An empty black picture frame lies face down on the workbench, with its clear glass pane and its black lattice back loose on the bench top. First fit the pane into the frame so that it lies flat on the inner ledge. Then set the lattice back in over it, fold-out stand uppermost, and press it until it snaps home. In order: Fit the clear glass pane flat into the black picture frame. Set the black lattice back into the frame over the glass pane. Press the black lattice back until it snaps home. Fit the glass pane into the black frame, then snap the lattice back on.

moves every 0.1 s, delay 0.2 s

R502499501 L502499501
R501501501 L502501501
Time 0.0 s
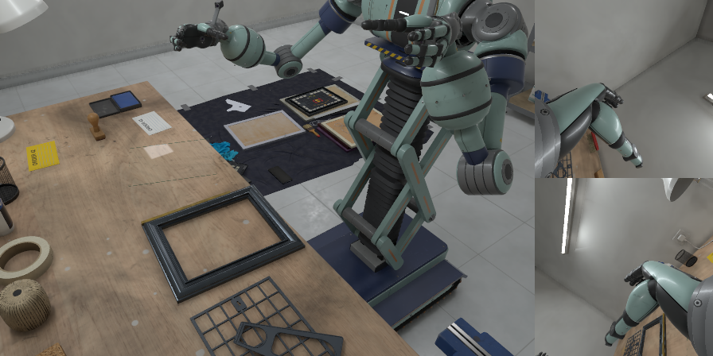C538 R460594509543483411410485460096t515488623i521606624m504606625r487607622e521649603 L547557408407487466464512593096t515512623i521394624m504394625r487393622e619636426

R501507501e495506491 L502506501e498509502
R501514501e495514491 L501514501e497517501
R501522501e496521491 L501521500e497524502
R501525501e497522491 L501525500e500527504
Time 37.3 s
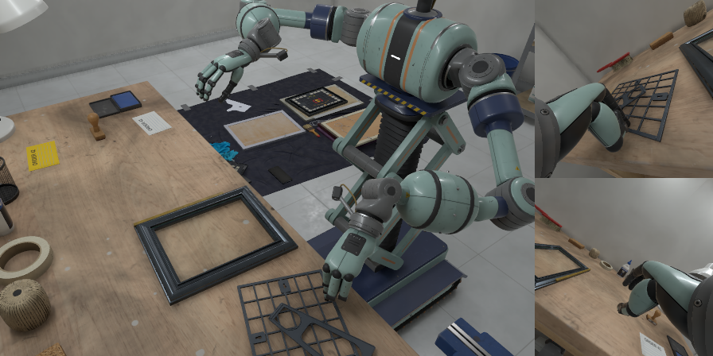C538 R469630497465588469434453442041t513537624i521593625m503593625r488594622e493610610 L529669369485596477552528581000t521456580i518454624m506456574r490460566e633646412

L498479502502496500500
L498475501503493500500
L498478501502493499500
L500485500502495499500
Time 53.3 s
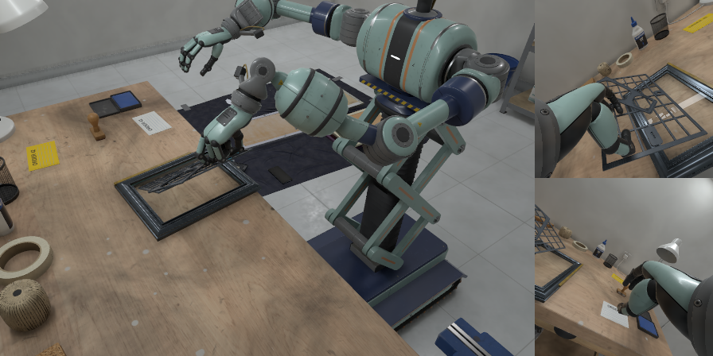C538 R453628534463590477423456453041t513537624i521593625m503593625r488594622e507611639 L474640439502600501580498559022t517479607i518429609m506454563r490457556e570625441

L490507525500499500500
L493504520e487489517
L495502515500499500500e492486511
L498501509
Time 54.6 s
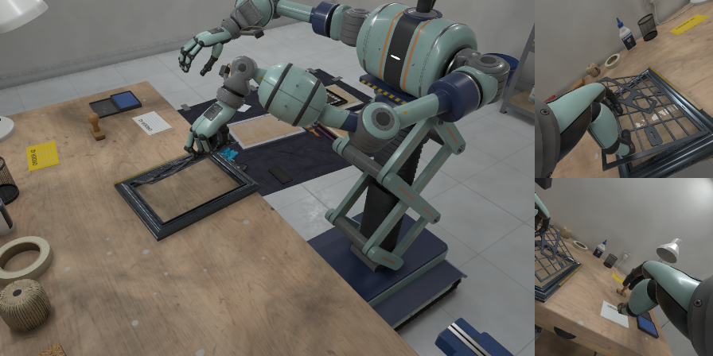C538 R453628534463590477423457453041t513537624i521593625m503593625r488594622e507611639 L466647454503600501579497561022t517479607i518429609m506454563r490457556e563623451

L506512496
L507514495
L507514495
L507515497
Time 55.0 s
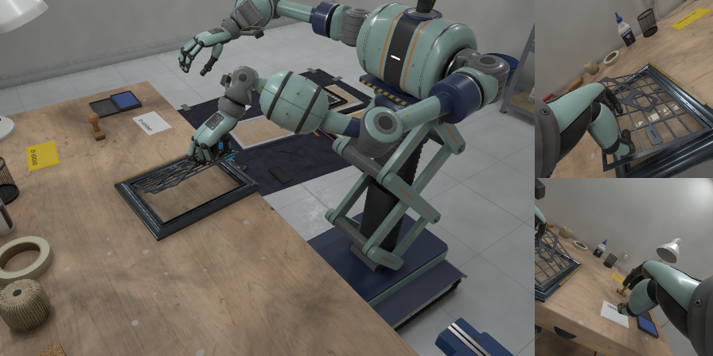C538 R453628534463590477423457453041t513537624i521593625m503593625r488594622e507611639 L467653453502600501579497562022t517479607i518429609m506454563r490457556e565625449

L506516497
L505514498
L505512498
L504509499
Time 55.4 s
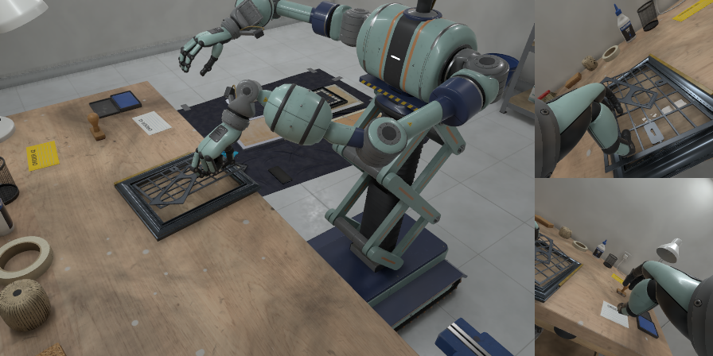C538 R453628534463590477423456453041t513537624i521593625m503593625r488594622e507611639 L469659451502600501579497561022t517479607i518429609m506454563r490457556e567630446

L503508500
hold
L502500500
Lt502484494
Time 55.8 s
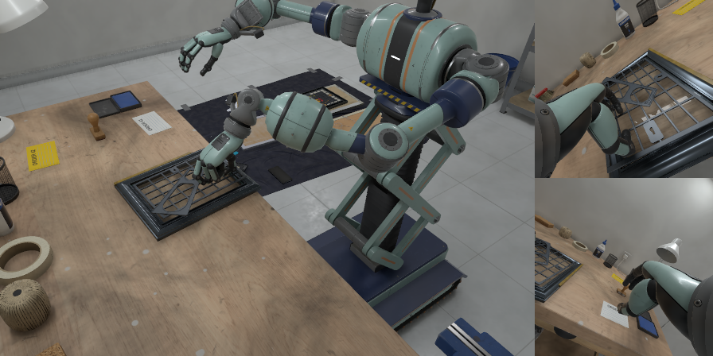C538 R453628534463590477423457453041t513537624i521593625m503593625r488594622e507611639 L470664450503600501579497561022t517479607i518429609m506454563r490457556e569633446

hold
hold
L499499503
L497500505499499499500
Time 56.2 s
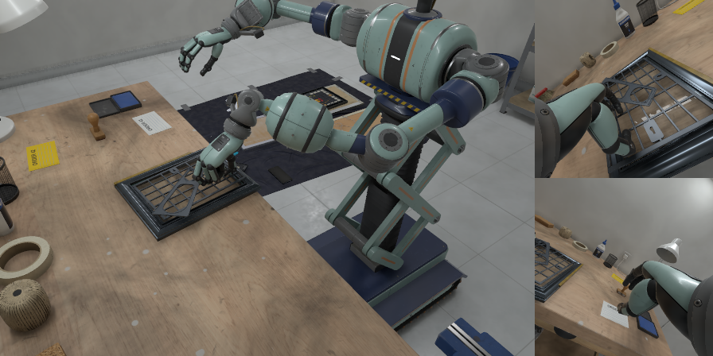C538 R453628534463590477423456453041t513537624i521593625m503593625r488594622e507611639 L470664450502600501579497561022t517479607i518430609m506454563r490457556e569633445

L496501505
L496502503499500500500
L498505501499500501500
L500507501498500502500
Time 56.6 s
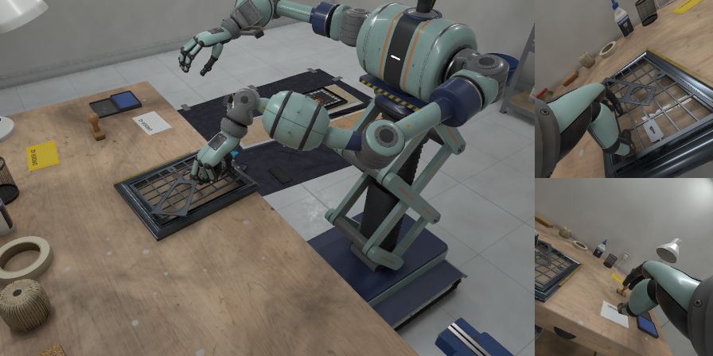C538 R453628534463590477423456453041t513537624i521593625m503593625r488594622e507611639 L468664451503600500578497562022t517479607i518430609m506454563r490457556e567632448

L501507501498500502500
L502505501499500502500
L502504501499500502500
L502504500
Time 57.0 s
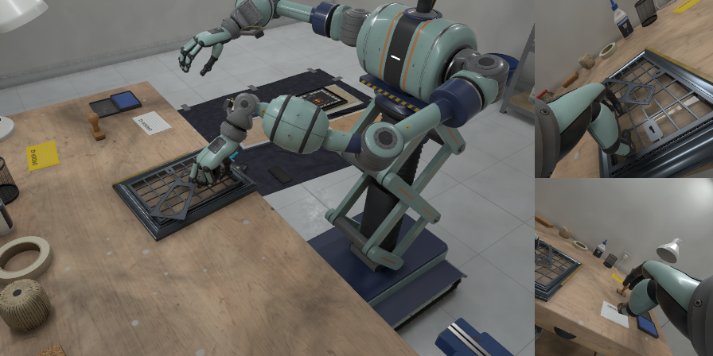C538 R453628534463590477423456453041t513537624i521593625m503593625r488594622e507611639 L467667451501600498579501562022t517479607i518430609m506454563r490457556e567634448

hold
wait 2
Lt501488496i501512495
Lt500496499i500504499
Lt500501500i500499500
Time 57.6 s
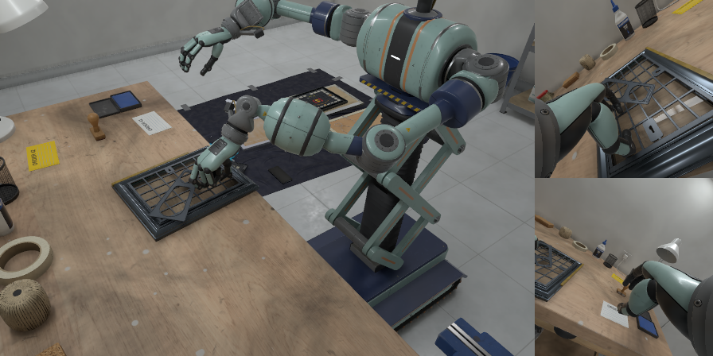C538 R453628534463590477423456453041t513537624i521593625m503593625r488594622e507611639 L467668451499600497579503562022t517479607i518430608m506454563r490457556e568635448

hold
Lt500501500
Lt500502500i500498500
Lt498504500i500496500
Lt498506501i499492500m500501503r500501503
Lt499504500i499495499m500502507r500501505
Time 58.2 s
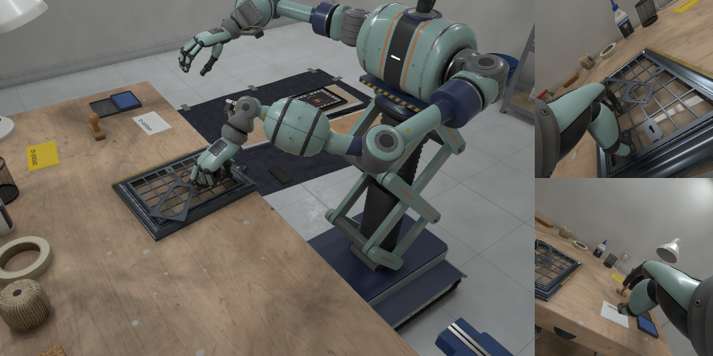C538 R453628534463590477423457453041t513537624i521593625m503593625r488594622e507611639 L467669451499600497579502562024t517481607i518428608m506454563r490457556e568635448

Lt499502500i498497499m500502507r500501505
Li499500500m500501507r500501505
Li499501500r500501504
L502498501m500500503r500502504
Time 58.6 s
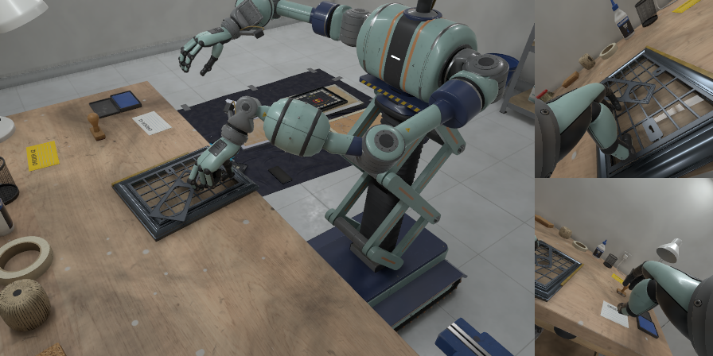C538 R453628534463590477423456453041t513537624i521593625m503593625r488594622e507611639 L467669451499600497579502562031t516485607i517422608m506457569r490458560e568635448

L502491501
L500484501499501501500t501499500
L494482501498505504500t501498499
L488485500497508506500
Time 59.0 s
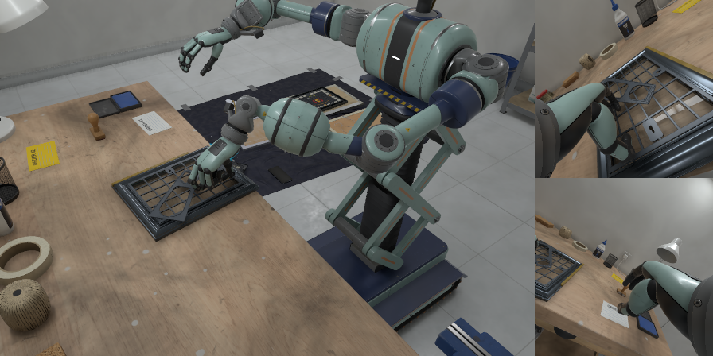C538 R453628534463590477423457453041t513537624i521593625m503593625r488594622e507611639 L467668451499600497579502562031t515485607i516423608m506457574r490460565e568635448

L483487499496511508500
L479487499496513510500
L479489498496513510500
L482490499496512509500
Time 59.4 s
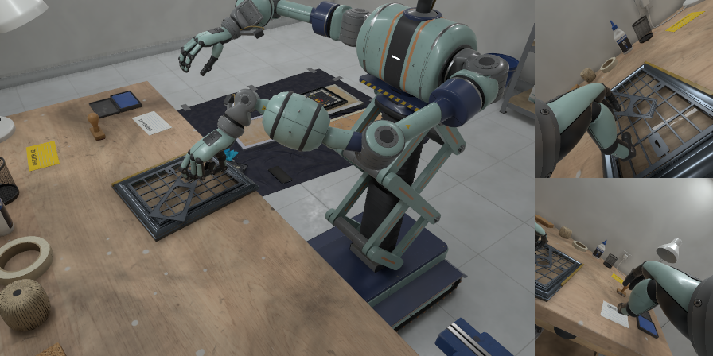C538 R453628534463590477423456453041t513537624i521593625m503593625r488594622e507611639 L461661451491599494585511552028t516483607i516423608m506457574r490460566e567632448

L487492500497509507500
L493494500498506505500
L498497501
L501499501500501501500
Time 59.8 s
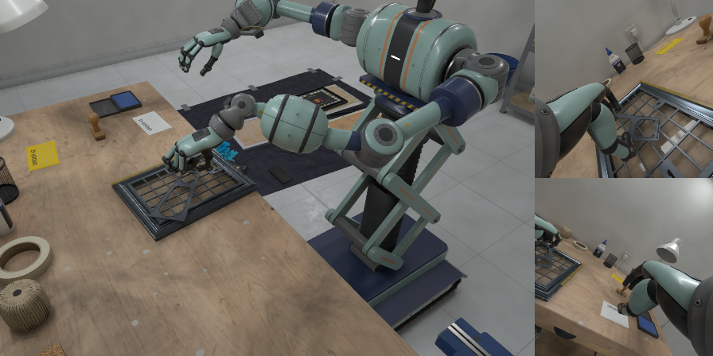C538 R453628534463590477423456453041t513537624i521593625m503593625r488594622e507611639 L451657450478597491590524536028t516483607i516423608m506457574r490460566e566631448

L502499501
hold
hold
Lt504498501i500497502m500500502
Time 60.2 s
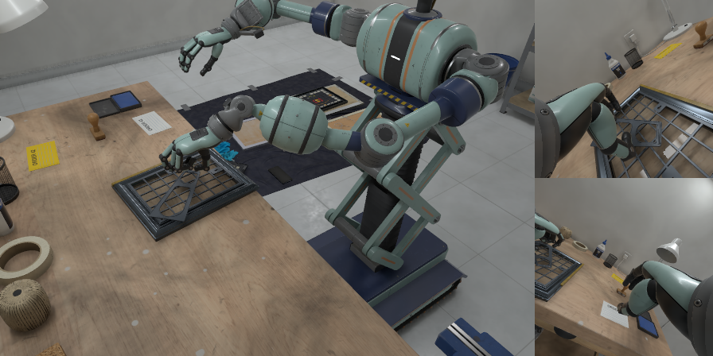C538 R453628534463590477423457453041t513537624i521593625m503593625r488594622e507611639 L450657450476597491591526533028t516483607i516423608m506457574r490460566e566632448

Lt527485504i500481507m499497518r500501507
Lt546465497i502461506m498472545r499492533
Lt547446483i508446491m498421543r495451553
Lt524438469i508457484m499402512r494407531
Lt495446469i508476484m500421481r494410498
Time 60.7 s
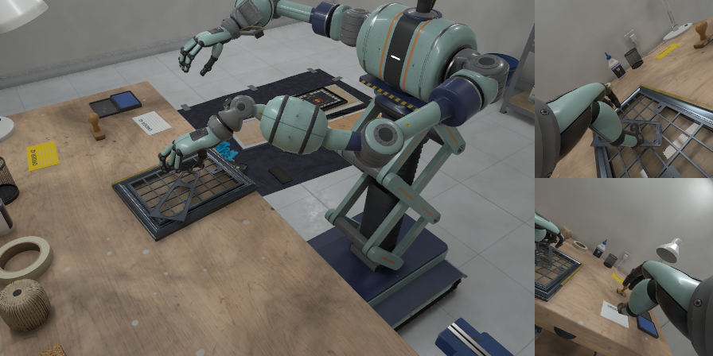C538 R453628534463590477423456453041t513537624i521593625m503593625r488594622e507611639 L450657450476597491591526533027t544469611i516401616m505453597r489462578e566632448

Lt485467479i505491492
Lt491488491i501501501m500490491r499485490
Lt496505505i494523519m500521514r500505504
Lt494521514i491555530m500573519r502547518
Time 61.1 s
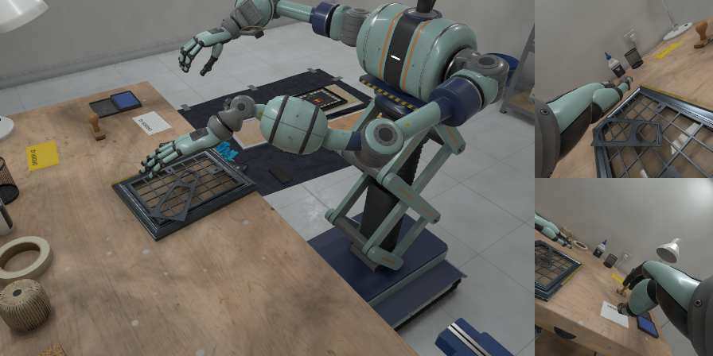C538 R453628534463590477423457453041t513537624i521593625m503593625r488594622e507611639 L450657450476597491591526534032t564401575i526357598m504349605r483364605e566632448

Lt482534514i493582521m501600485r505587497
Lt470543503i497566507m502577455r506584459
Lt471537496m501533455r505547451
Lt480524493i500511498m501506479
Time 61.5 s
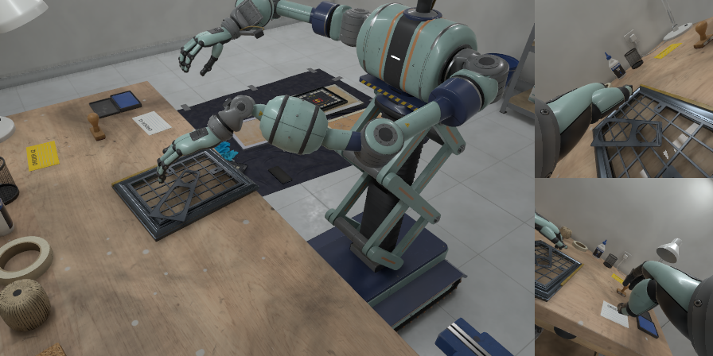C538 R453628534463590477423457453041t513537624i521593625m503593625r488594622e507611639 L450657450476597491591526533000t552418588i517411628m504423621r485413619e566632448

Lt491509496i500504499
Lt496503498i501505499m501500497r500500494
L502503501t498502498m500500498
L502510502
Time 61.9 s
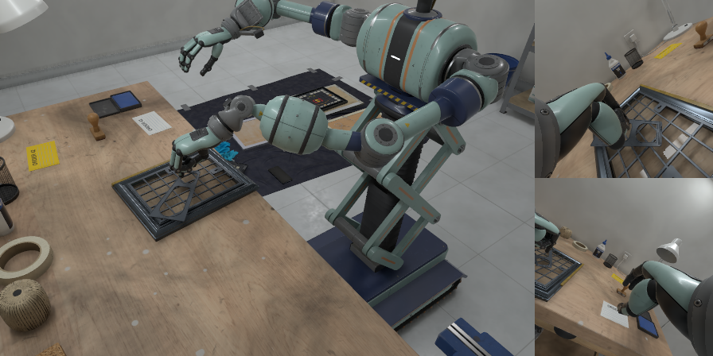C538 R453628534463590477423456453041t513537624i521593625m503593625r488594622e507611639 L450657450476597491591526533000t523454582i517448626m506456576r490460571e566632448

L502515502t499501499e495502509
L502513501
L502509500
L503509501
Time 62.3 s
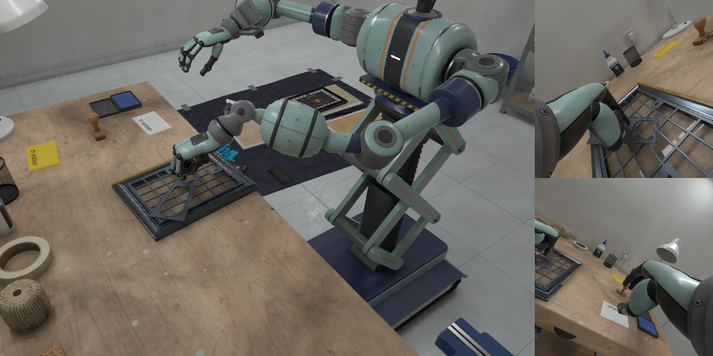C538 R453628534463590477423456453041t513537624i521593625m503593625r488594622e507611639 L450661450476597491591526533000t521456580i518452625m506456574r490460566e567633449

L503510502
L503515501i499500500
L502519501
L502522500
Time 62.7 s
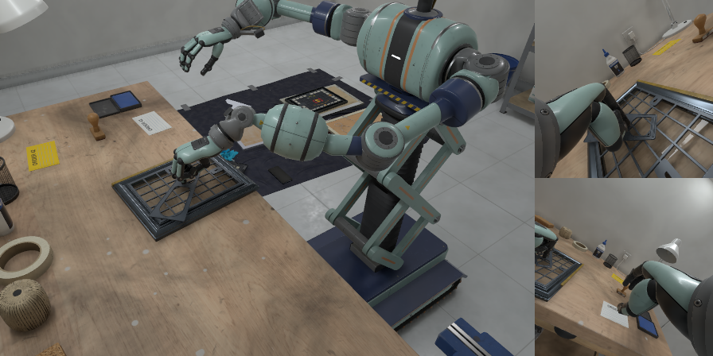C538 R453627534463590477423456453041t513537624i521593625m503593625r488594622e507611639 L450663450474596491590527533000t521456580i518452625m506456574r490460566e567634448

L502523500
hold
hold
Li500501500
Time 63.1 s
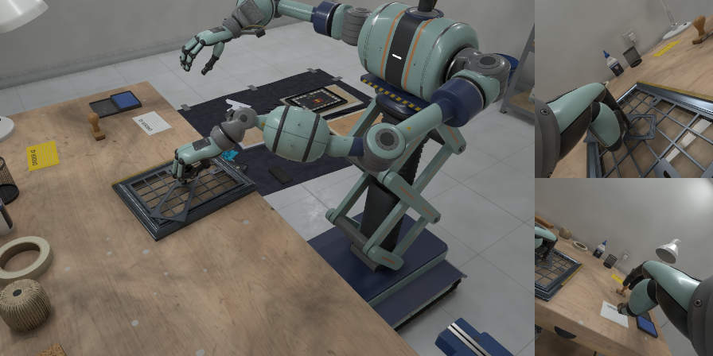C538 R454627535463590477423456453041t513537624i521593625m503593625r488594622e507611639 L450663450472596491590529533000t521456580i517452625m506456574r490460566e568635448

L502519500
L502511500
L501501500i500502499
L501490500
L503483501i500503499
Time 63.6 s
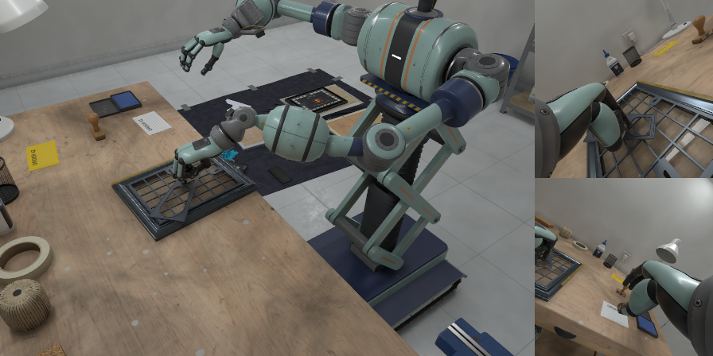C538 R453628534463590477423456453041t513537624i521593625m503593625r488594622e506611639 L450663450474596491590528533000t521456580i517451625m506456574r490460566e568635448

L504480503i500501500
L505485502i500499500
hold
hold
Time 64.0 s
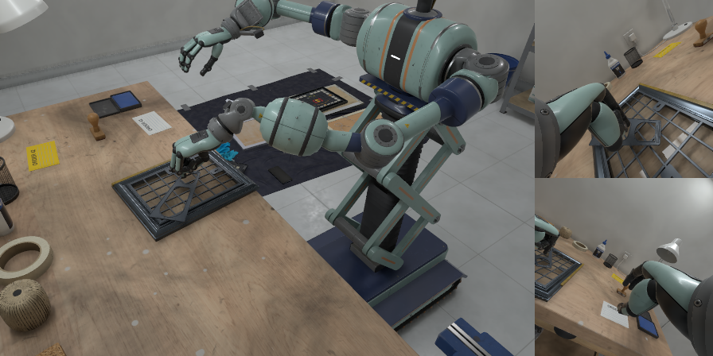C538 R453628534463590477423456453041t513537624i521593625m503593625r488594622e507611639 L450658450476597491591526533000t521456580i517453624m506456574r490460566e567632448

hold
Li500498501
L507499498499500501500
L516500491499500503500
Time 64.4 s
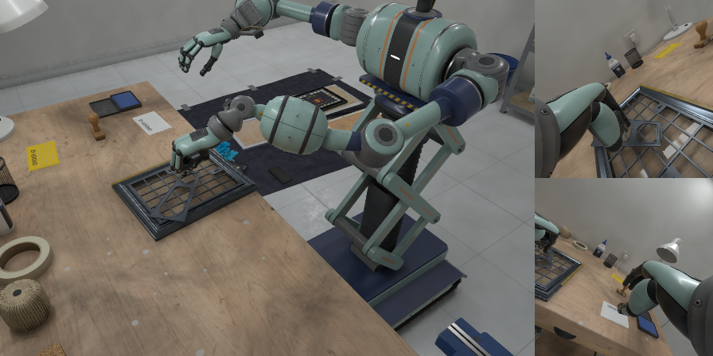C538 R452628534463590477423457453041t513537624i521593625m503593625r488594622e507611639 L450657450476597491591526534000t521456580i518454624m506456574r490460566e567631448

L525503483498499504500e518512479
L532504478498499505500e526515473
L529507482498499504500e523514479
L519512490499499502500
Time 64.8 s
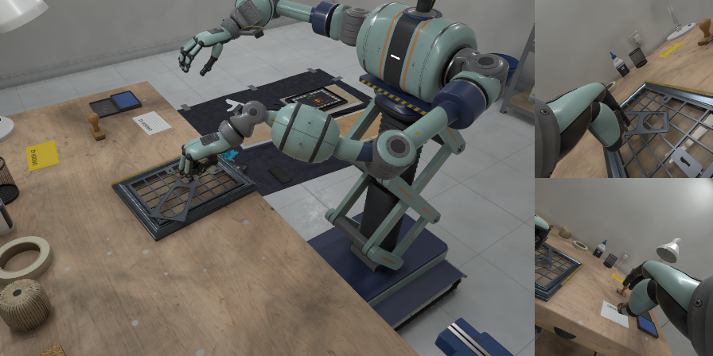C538 R453628534463590477423457453041t513537624i521593625m503593625r488594622e507611639 L457658444471595489589531534000t521456580i518452625m506456574r490460566e572635441

L508515497
L503516500500500500500
L502511499
L504505497
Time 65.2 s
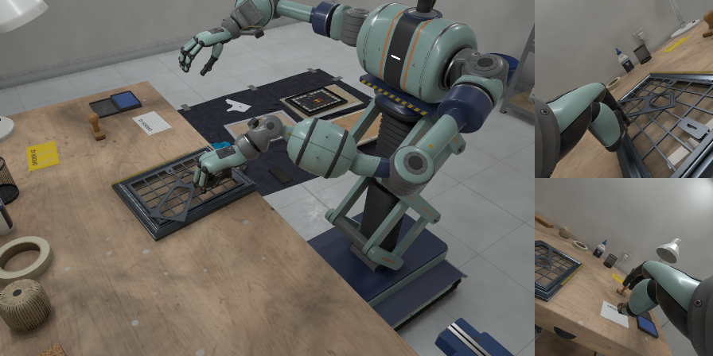C538 R453628534463590477423456453041t513537624i521593625m503593625r488594622e507611639 L463663440468594488588534534000t521456580i518452625m506456574r490460566e581641434

L506500494
L508499490500499500500i499500500
L510499484
L514499477500498500500
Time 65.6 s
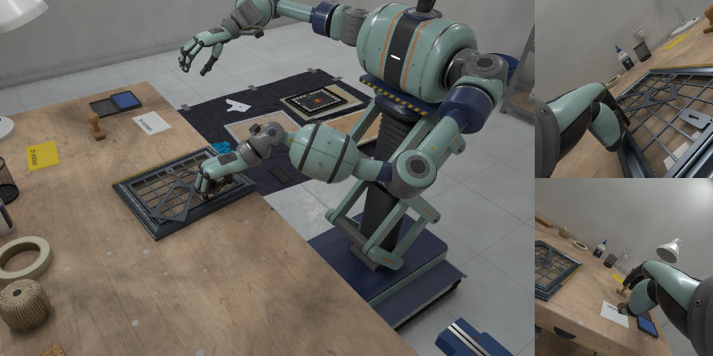C538 R453628534463590477423456453041t513537624i521593625m503593625r488594622e507611639 L465666438468594488588534534000t521456580i518452625m506456574r490460566e582643433

L517499472500497500500
L520499468500497500500
L521499466500497501500
L521499465500497501500e513496489
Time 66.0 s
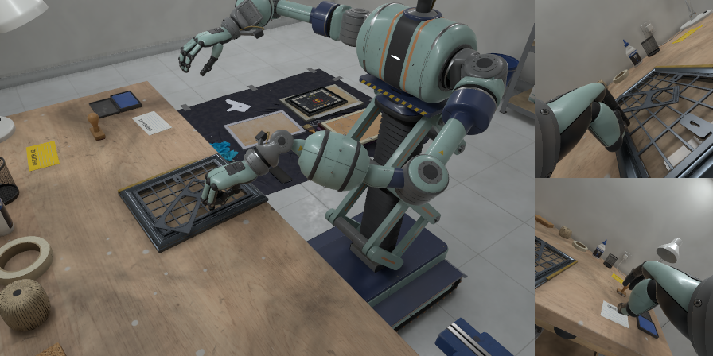C538 R453628534463590477423457453041t513537624i521593625m503593625r488594622e507611639 L470666427469594487586534537000t521456580i517452625m506456574r490460566e588643429

L520499465500497500500
L520499465500497500500
L520500466500496500500
L520499468500497500500
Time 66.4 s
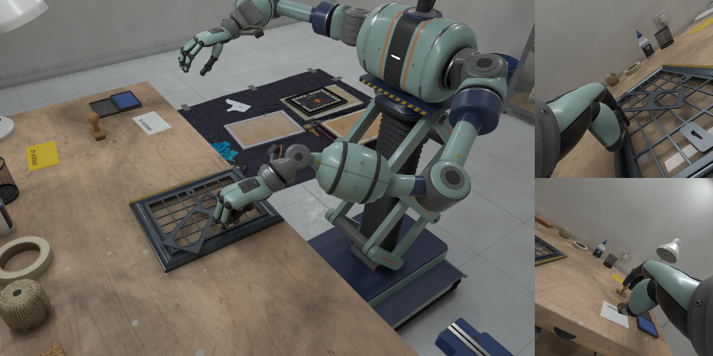C538 R453628534463590477423456453041t513537624i521593625m503593625r488594622e507611639 L478666412469594485585534541000t521456580i517452625m506456574r490460566e596642422

L517499472500497500500i500499500
L515499477
L511499484500499500500
L508499489500499500500
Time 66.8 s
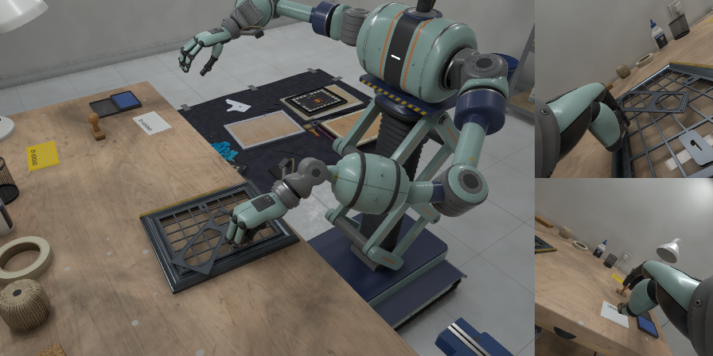C538 R453628534463590477423457453041t513537624i521593625m503593625r488594622e507611639 L485666398470594484583534545000t521456580i517453624m506456574r490460566e604642418

L505500495500499500500
L503500498
Li499497501
hold
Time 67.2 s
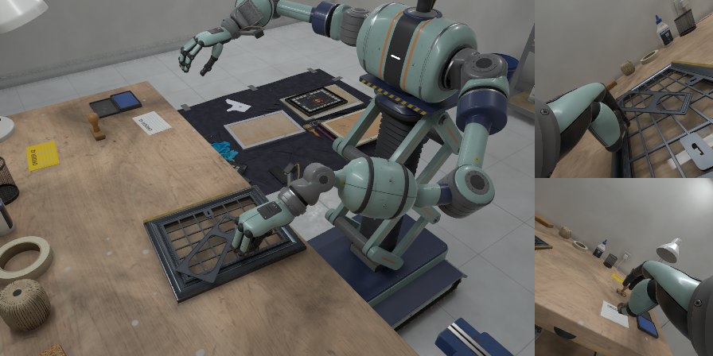C538 R453628534463590477423457453041t513537624i521593625m503593625r488594622e507611639 L487666394470594484582534546000t521456580i518454624m506456574r490460566e606641417

Li499496501
L502493501
L502482501i499496501
L502467502e489484500
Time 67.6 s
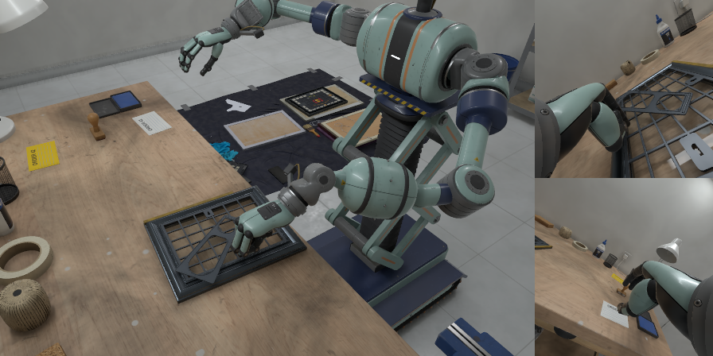C538 R453628534463590477423456453041t513537624i521593625m503593625r488594622e507611639 L488666394470594484582534546000t521456580i517453624m506456574r490460566e606641417

L504455505i500498501e489480499
L509449508499499501500e491480498
L514451510499497501500i500499500e495483498
L516456511499496501500e497484498
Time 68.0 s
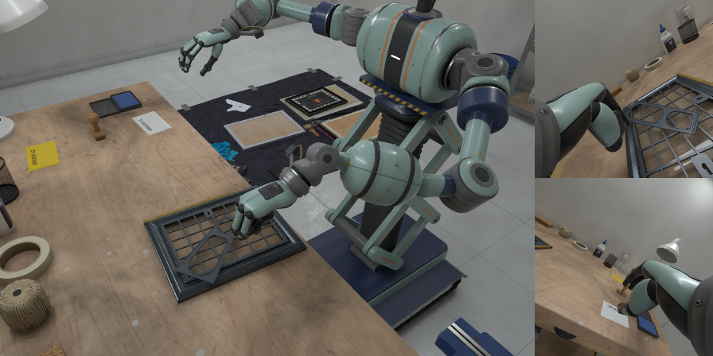C538 R453628534463590477423457453041t513537624i521593625m503593625r488594622e507611639 L488651394470594483582535546000t521456580i517452625m506456574r490460566e606636415

L515465510499497501500
L512474509500498501500
L509483506500498501500
L506489504
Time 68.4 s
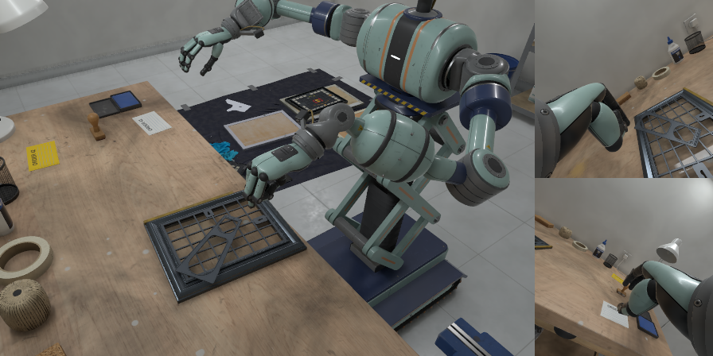C538 R453628534463590477423456453041t513537624i521593625m503593625r488594622e507611639 L494634398469593480579537549000t521456580i517452624m506456574r490460566e608629413

hold
hold
hold
hold
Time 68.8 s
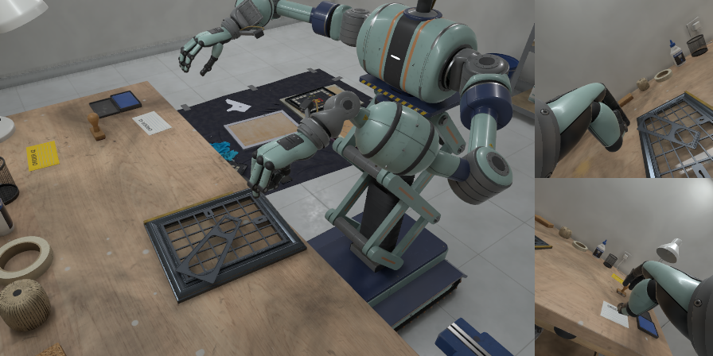C538 R453628534463590477423457453041t513537624i521593625m503593625r488594622e507611639 L496630399468593480578538551000t521456580i517452624m506456574r490460566e608627412

Li500502499
Lt500500508i499494502m500500504r500500501
Lt498509529i499474505m499499520r500501513
Lt496533542i501455503m498478542r499493537
Lt495551533i503457499m498445544r498456552
Lt497544514i504470496m499447528r498439540
Lt498527500i503484496m500463508r499449516
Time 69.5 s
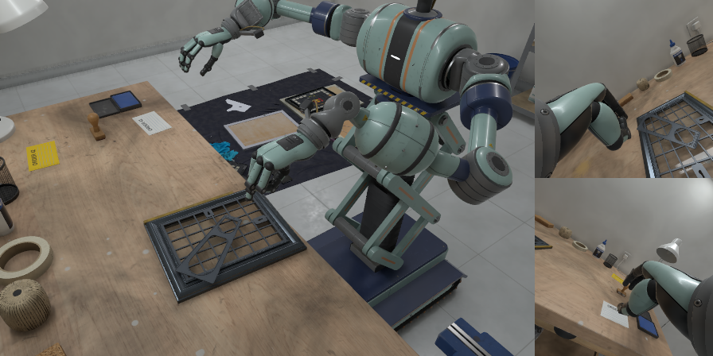C538 R453628534463590477423456453041t513537624i521593625m503593625r488594622e507611639 L496631399468593480578538550010t519465610i516426629m505453598r490462583e608627413

Lm500483500r500474500
Lm500492499r500487498
hold
hold
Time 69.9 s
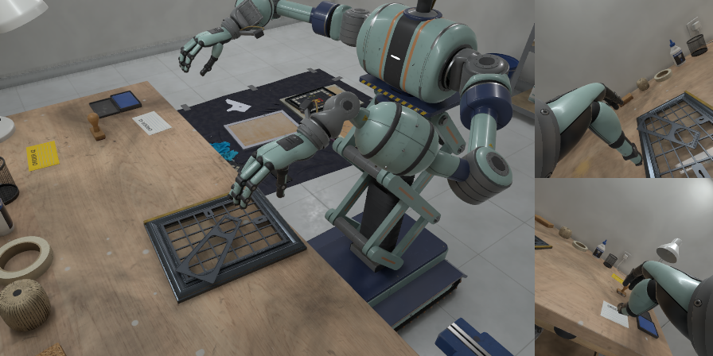C538 R453628534463590477423457453041t513537624i521593625m503593625r488594622e507611639 L496631399468593480578538550096t515511623i520395625m504397626r488400623e608627413

hold
hold
hold
hold
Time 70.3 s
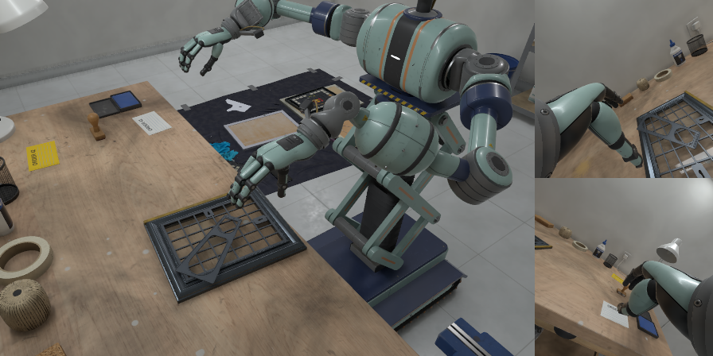C538 R453628534463590477423457453041t513537624i521593625m503593625r488594622e507611639 L496631399468593480578538550096t515512623i521394624m504394625r488393622e608627413

hold
hold
hold
hold
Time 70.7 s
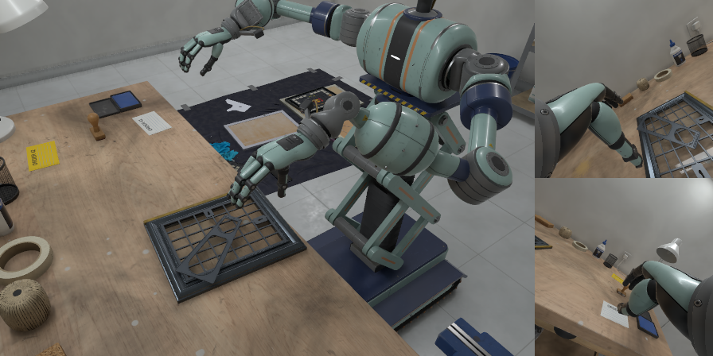C538 R453628534463590477423457453041t513537624i521593625m503593625r488594622e507611639 L496631399468593480578538550096t515512623i521394624m504394625r488393622e608627413

hold
hold
hold
hold
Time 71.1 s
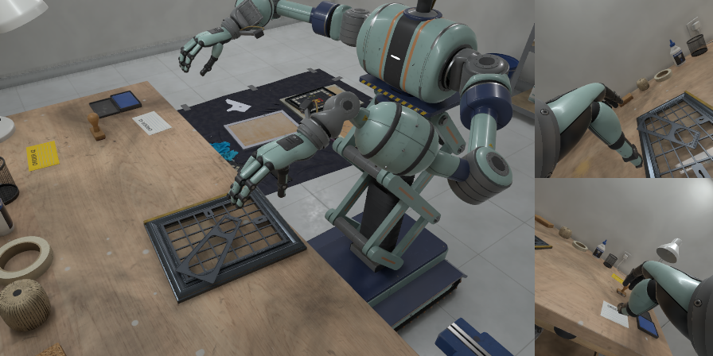C538 R453628534463590477423457453041t513537624i521593625m503593625r488594622e507611639 L496631399468593480578538550096t515512623i521394624m504394625r488393622e608627412

done
